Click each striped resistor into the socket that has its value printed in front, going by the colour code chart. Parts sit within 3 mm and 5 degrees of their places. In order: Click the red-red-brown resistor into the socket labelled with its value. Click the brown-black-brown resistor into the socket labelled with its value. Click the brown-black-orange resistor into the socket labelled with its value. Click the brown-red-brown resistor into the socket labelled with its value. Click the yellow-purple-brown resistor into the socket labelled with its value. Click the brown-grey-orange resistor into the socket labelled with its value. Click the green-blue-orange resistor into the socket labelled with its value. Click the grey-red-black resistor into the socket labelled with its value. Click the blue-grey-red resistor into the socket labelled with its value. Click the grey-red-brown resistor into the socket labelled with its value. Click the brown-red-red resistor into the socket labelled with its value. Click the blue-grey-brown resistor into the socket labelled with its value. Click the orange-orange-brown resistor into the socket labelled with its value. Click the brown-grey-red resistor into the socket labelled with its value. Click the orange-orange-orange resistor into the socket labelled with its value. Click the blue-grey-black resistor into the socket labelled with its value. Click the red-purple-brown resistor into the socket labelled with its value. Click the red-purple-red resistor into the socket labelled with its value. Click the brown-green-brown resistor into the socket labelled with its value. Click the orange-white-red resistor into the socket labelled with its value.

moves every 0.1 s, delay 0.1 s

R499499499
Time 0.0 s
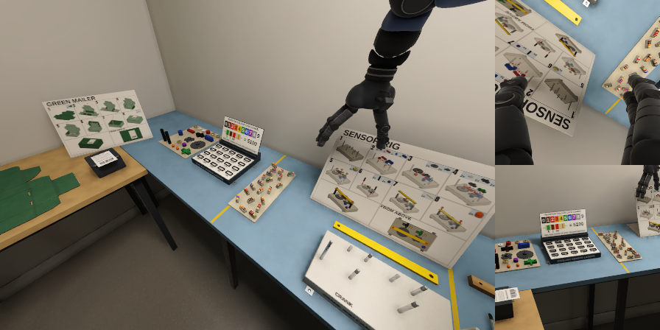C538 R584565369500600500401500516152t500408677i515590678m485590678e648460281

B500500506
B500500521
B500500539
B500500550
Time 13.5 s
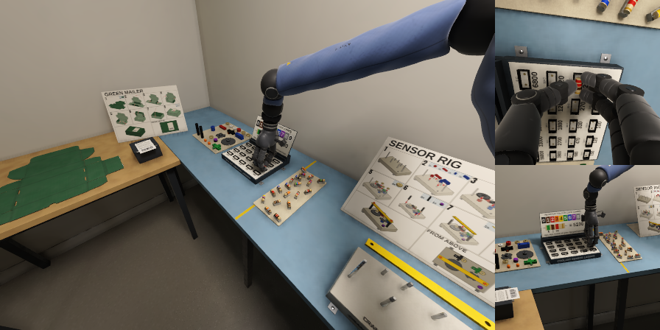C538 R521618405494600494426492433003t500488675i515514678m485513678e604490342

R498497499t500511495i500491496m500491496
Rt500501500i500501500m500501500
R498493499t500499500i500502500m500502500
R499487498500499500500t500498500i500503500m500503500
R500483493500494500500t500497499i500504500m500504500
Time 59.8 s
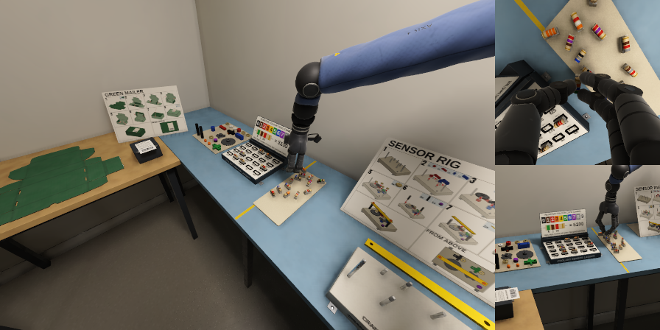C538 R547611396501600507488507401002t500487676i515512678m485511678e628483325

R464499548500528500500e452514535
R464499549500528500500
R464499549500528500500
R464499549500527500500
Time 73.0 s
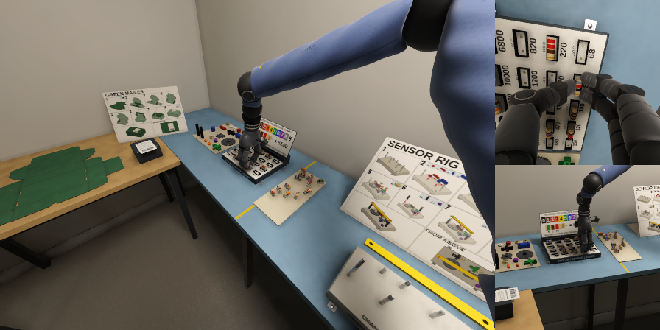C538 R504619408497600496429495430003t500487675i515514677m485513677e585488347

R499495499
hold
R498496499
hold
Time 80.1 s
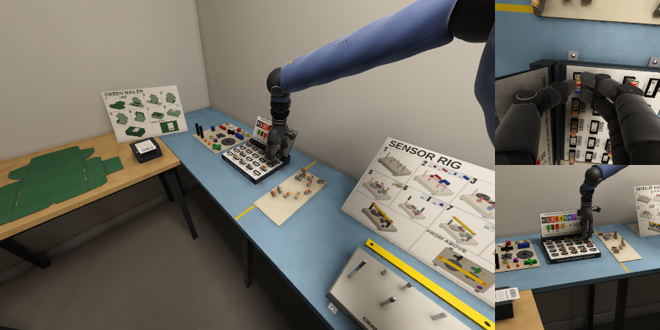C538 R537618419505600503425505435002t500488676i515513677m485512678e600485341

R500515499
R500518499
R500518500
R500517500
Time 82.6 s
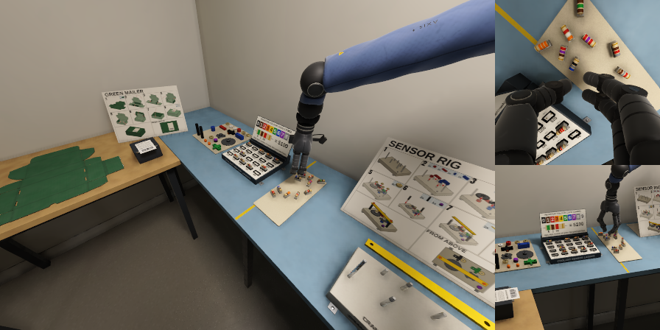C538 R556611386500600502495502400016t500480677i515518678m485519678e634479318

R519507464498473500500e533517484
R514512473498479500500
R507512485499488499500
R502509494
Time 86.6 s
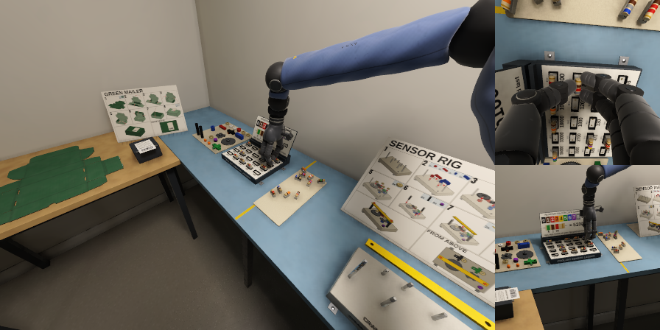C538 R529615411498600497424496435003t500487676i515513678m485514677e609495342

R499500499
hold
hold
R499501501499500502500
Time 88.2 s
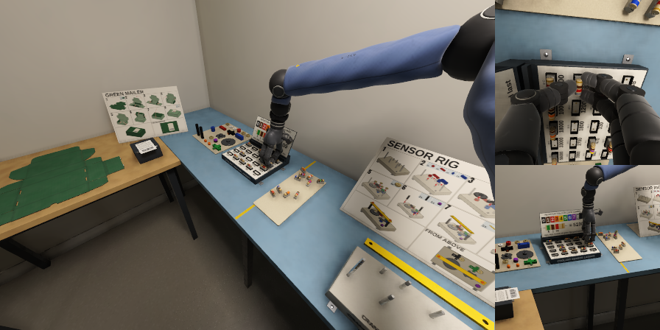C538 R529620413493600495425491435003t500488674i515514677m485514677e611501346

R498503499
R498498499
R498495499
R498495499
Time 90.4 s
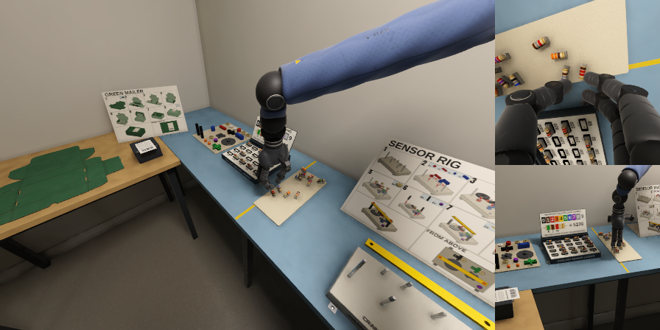C538 R527614371513599505408514464016t500480676i515519678m485518678e609483336

R500505498
R500501499500500500500
hold
hold
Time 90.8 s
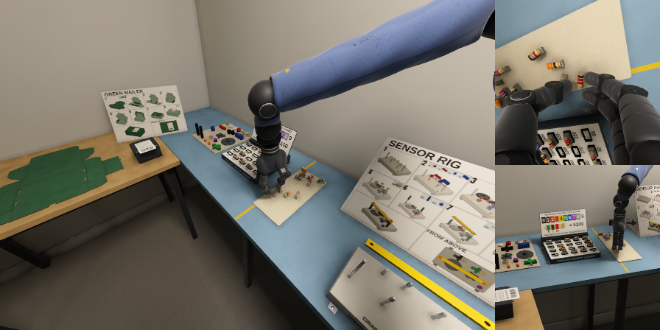C538 R527618369517598505406517469016t500480676i515519678m485518678e606484338

hold
hold
R499499500
hold
hold
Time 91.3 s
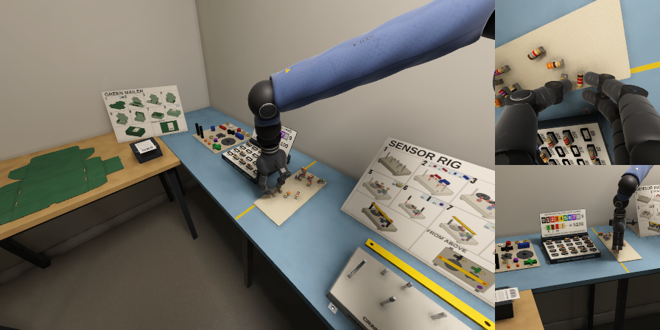C538 R527617370517598505406517469016t500480676i515519678m485518678e606484338

hold
R497503498
R497507498
R497510498
R498510499
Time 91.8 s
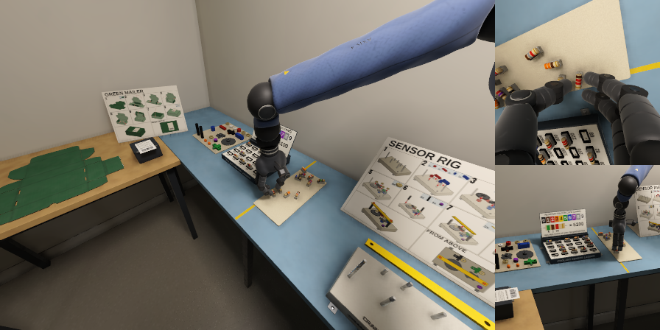C538 R527620369517598505406517469016t500480676i515519678m485518678e605486339

R498508499
R499505499
R499502499
hold
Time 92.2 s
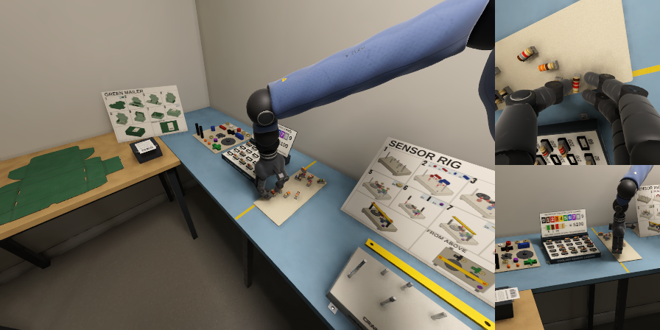C538 R526623369517598505406517469016t500480676i515519678m485518678e605488341

hold
R499499499t500504500i500496500m500497500
R499500499i500495500m500496500
Rt500505500i500495500m500496500
Rt500499500i500495500m500496500
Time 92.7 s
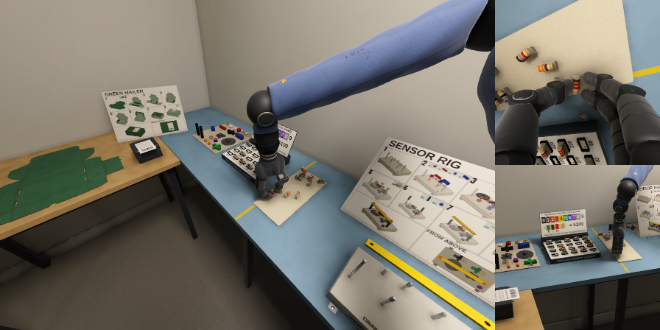C538 R526624369517598505406517469009t500484676i515515678m485515678e605488341

Rt500499500i500495500m500496500
R499498499i500495500m500496500
R499494499i500495500m500496500
R499488501500499500500i500500499m500495500
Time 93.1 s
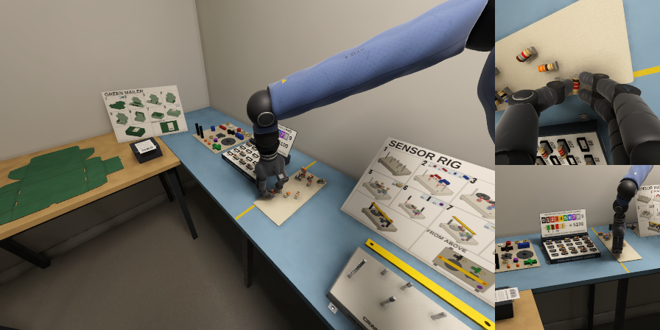C538 R526623369517598505406517469006t500482677i515510679m485511678e605488340

R498479508499494502500t500504499i500497499m500498499e508490491
R497474518498489505500t500514495i500490496m500492496e514490488
R496476533496482508500t500522490i500483493m500486493e519496490
R495481547495478510500t500522489i500482491m500484492e514505497
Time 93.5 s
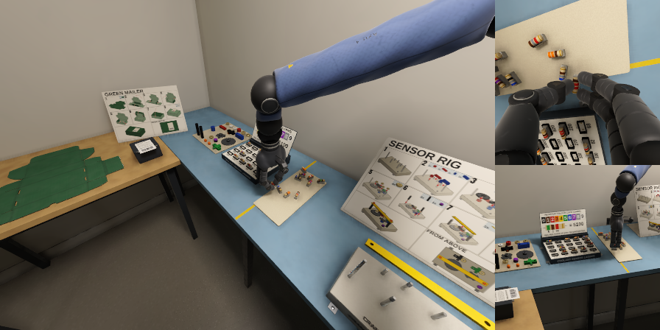C538 R526615375511599504410512458002t500484676i515509678m485509678e608484337

R493489557495480508500t500518491i500485493m500486494e502509505
R492495561496485506500t500514494i500488495m500490496e487511512
R491499560498492503500t500510496i500491496m500493497e476511516
R491499558t500506498i500494498m500495499e471511518
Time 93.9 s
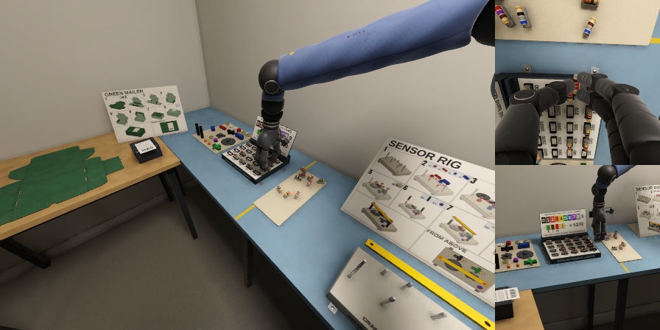C538 R522611402500600497424498435001t500485676i515508678m485509677e604487340

R492499550t500503499i500496499m500498499e471510516
R494499541e475509513
R496504525e484509509
R497507511
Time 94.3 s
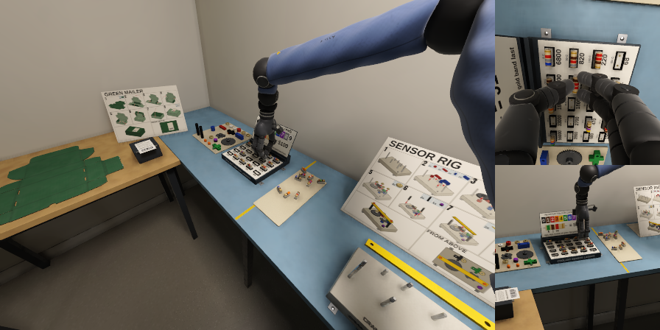C538 R521611419500600497424498435003t500484676i515509678m485510678e596490345

R498508502
R499507500
R499504499501500500500
hold
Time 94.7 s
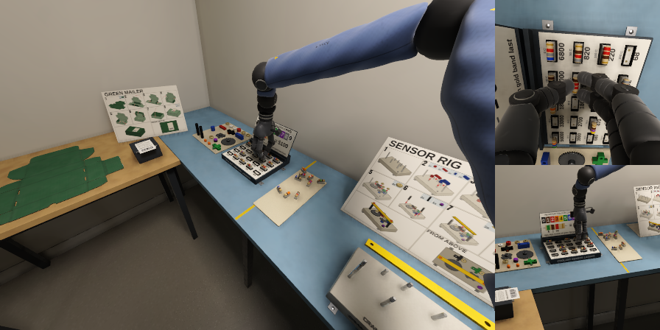C538 R520615421500600498424499435003t500484676i515509678m485510678e593492346

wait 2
R499499499
R498500499503500496500
R496502498508499490500
R494503498509498489500
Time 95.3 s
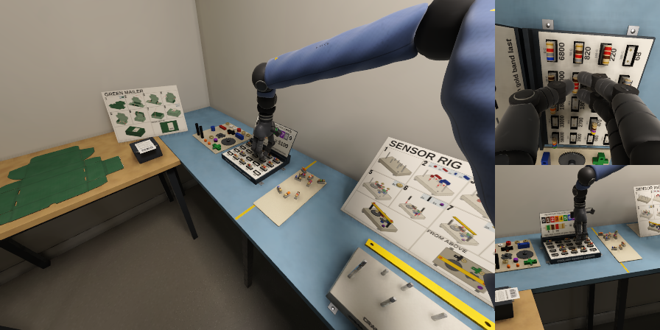C538 R520615421503600502424504435003t500484676i515509678m485510678e590491346

R495503499
R498504500502500498500
R499506500
R499509500
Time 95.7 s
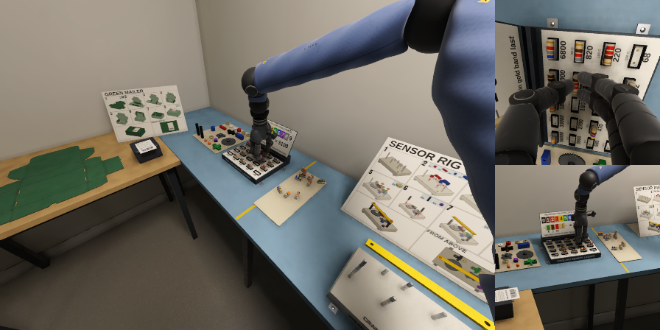C538 R520617421511599508426514435003t500484676i515509678m485509678e587490347

R499512500
R499516500
R499519500
R499520501
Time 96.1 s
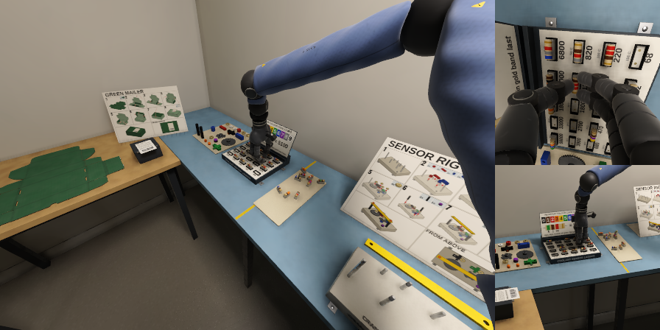C538 R519618421512599509426515435003t500483676i515508677m485509677e587491349

hold
R500513501
R501505501e502501500
R501499501
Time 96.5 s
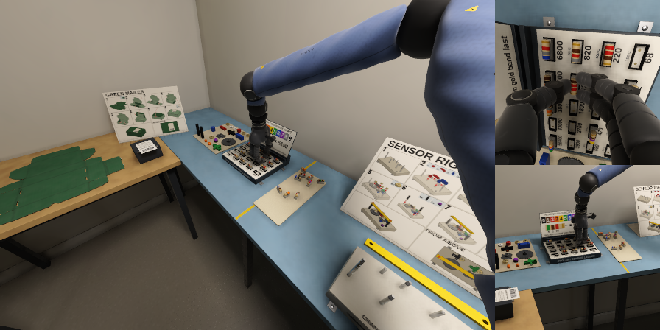C538 R519619422512599509425515435005t500480677i515506675m485508677e586492350

R500495501
R500494500
R499495500t500508497i500494498m500494498
Ri500491497
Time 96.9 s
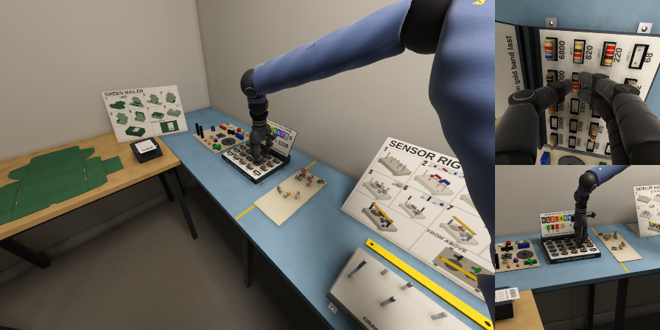C538 R519617421512599508426514435004t500483677i515510678m485510678e586490347

Ri500491496
Ri500491496
hold
Ri500491496
R499499500
R499502500
R499506500
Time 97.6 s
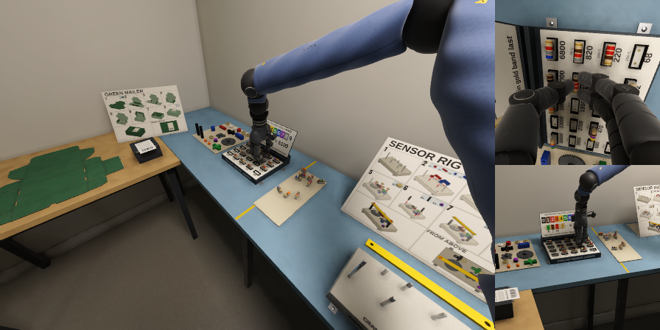C538 R519617421512599509426514435003t500484676i515509678m485510678e586490347

R499512500
R499517500
R499521501i500495499m500496499
R500523501
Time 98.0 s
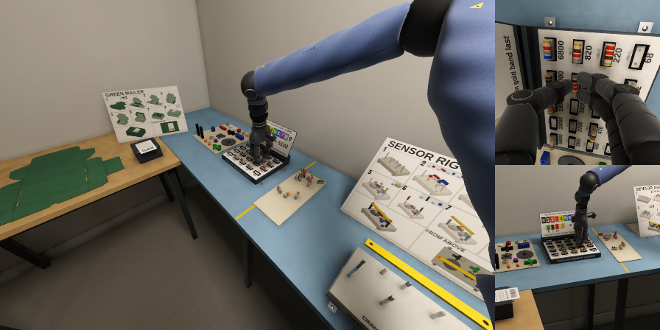C538 R519619422512599509425515435004t500480677i515506675m485508677e586492349

hold
R501515501
R501506501
R501499501t500511497
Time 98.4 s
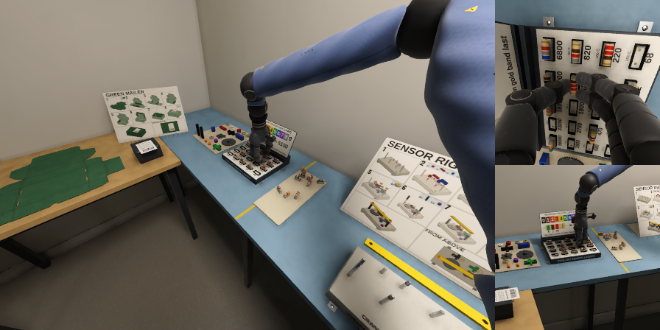C538 R519619421512599508425515435005t500480677i515507675m485508677e586492349

R500495501e502497498
R500494500e501496498
R499495500t500510497i500492498m500493497
Ri500490496m500491496
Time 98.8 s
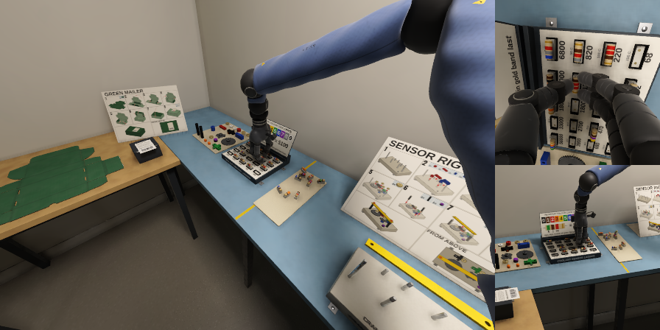C538 R519617421512599508426514435004t500483677i515509678m485510678e586490347

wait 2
Rt500504498i500495498m500496498
Rt500500499i500500501m500501500
R499494500t500499500i500502500m500502500
R499489499t500497500i500503500m500503500
R502485491t500496500i500504499m500504500
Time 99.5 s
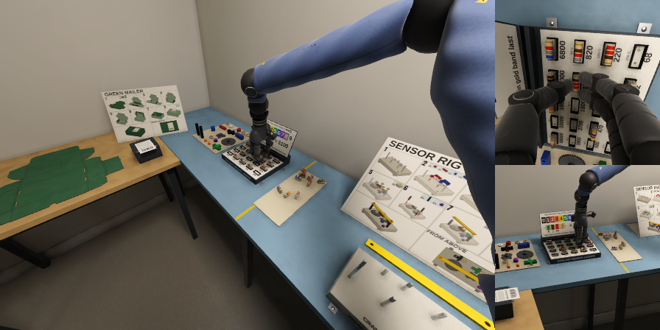C538 R519617421512599508426514435006t500483677i515511679m485511678e586489347

R505485481t500491500i500511500m500510500
R511489467499502501500t500487500i500516500m500516500
R516495454498505501500t500492500e533493486
R519498445498511503500e542497484
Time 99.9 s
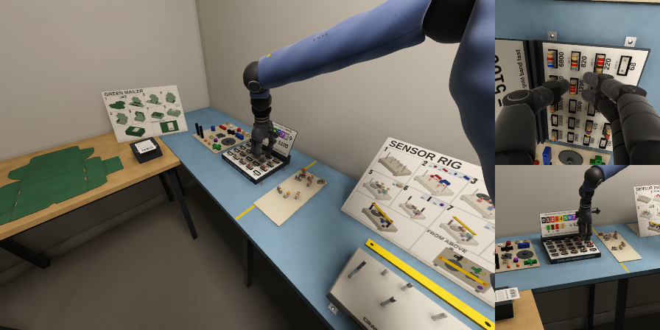C538 R522611413511599508425514435024t500474677i515520678m485520678e593485343

R519499443497516504500m500503500e546503484
R520500443496519505500e550508483
R518503445495520506500e550512483
R515508454496518506500e543515486
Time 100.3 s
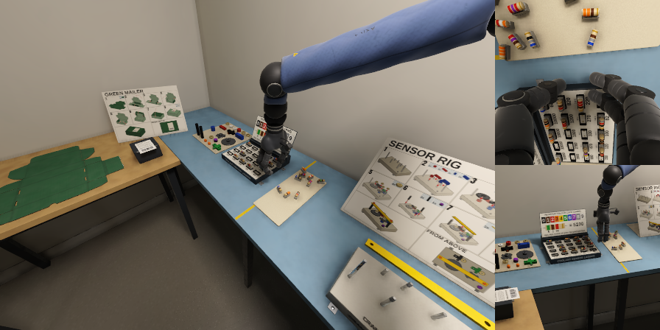C538 R530611390507600504413508452036t500470677i515528678m485528678e612484335

R511512467497514504500
R505512481498509502500
R501510493
R499505498
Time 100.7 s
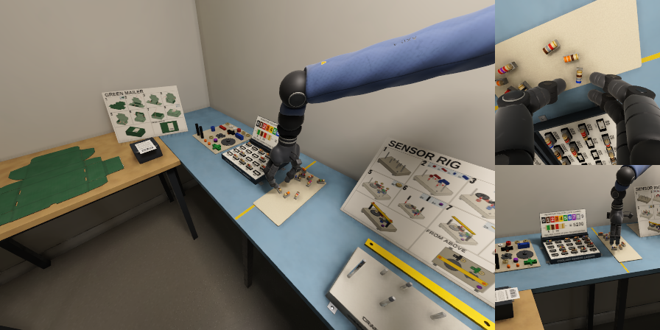C538 R535616376500600500404501471036t500470677i515528678m485528678e625490331

R499501499
hold
hold
R499503500t500505500i500495500m500496500
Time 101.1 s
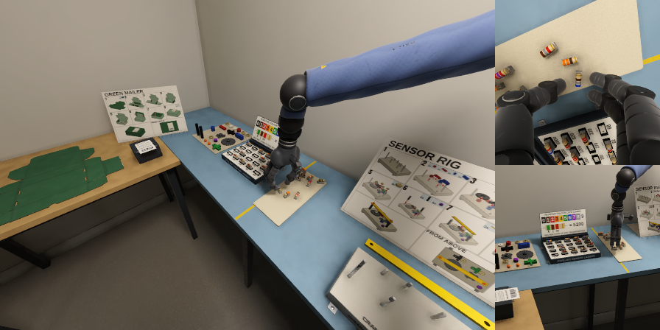C538 R535618375500600500404500472036t500470677i515528678m485528678e626491331

R498508500i500494500m500495500
R497512499499500501500t500505500i500494500m500495500
R498514499t500505500i500494500m500495500
R499511499500500500500t500505500i500494500m500495500
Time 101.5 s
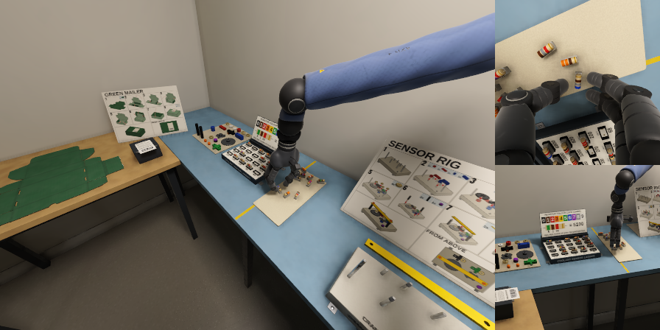C538 R535621375500600499404500472026t500475677i515523678m485524678e626493333

R499506499t500505500i500494500m500495500
Rt500505500i500494500m500495500
Rt500505500i500494500m500495500
R499499499t500505500i500494500m500495500
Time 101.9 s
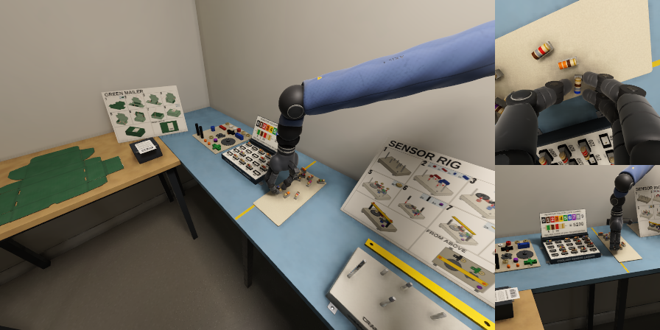C538 R535624375500600499404500472014t500481677i515516679m485519678e626496334

Rt500505500i500494500m500495500
Rt500501500i500499500m500498500
R499498499t500509496i500492496m500494497
R499494499t500517491i500486493m500487494
